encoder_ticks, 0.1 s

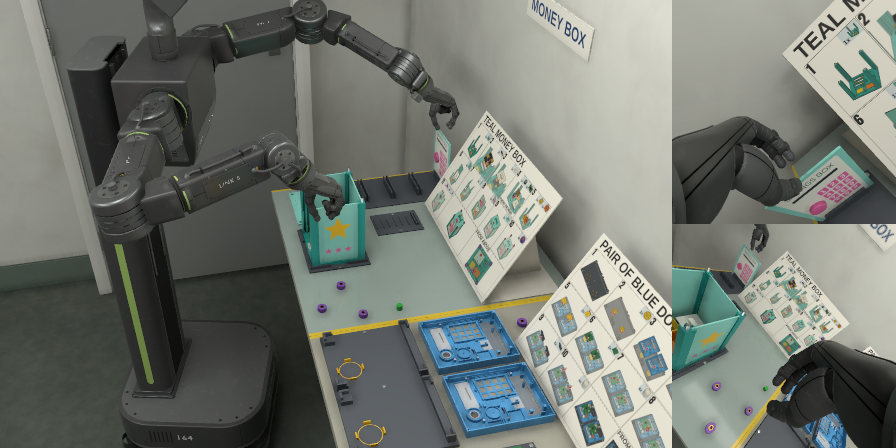R joints 100 91 -90 123 92 -61 4, 433 -330 258, 0 0 -100, 88 48 0, 15, tips 13 25 104, 20 53 106, 5 53 105, -9 34 56, -18 33 50. L joints 102 26 -120 66 70 -50 69, 717 205 188, 8 2 -100, -96 -26 -8, 19, tips 13 -23 104, 20 -55 106, 5 -55 105, -8 -34 56, -18 -33 50. Torso joints 731. Base. Camera 538 -1541 1092, -5 82 -58, 100 5 -2
3187,3084,1021,3452,3099,1349,2098,15,13,25,104,20,53,106,5,53,105,-9,34,56,-18,33,50,3207,2345,686,2794,2844,1480,2833,19,13,-23,104,20,-55,106,5,-55,105,-8,-34,56,-18,-33,50,731,0,0,2048

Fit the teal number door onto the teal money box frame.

3187,3083,1021,3453,3098,1349,2100,16,13,25,104,20,53,106,5,53,105,-9,34,56,-18,33,50,3207,2347,686,2796,2842,1481,2833,19,13,-23,105,20,-55,106,5,-55,106,-8,-34,56,-17,-33,49,731,0,0,2048
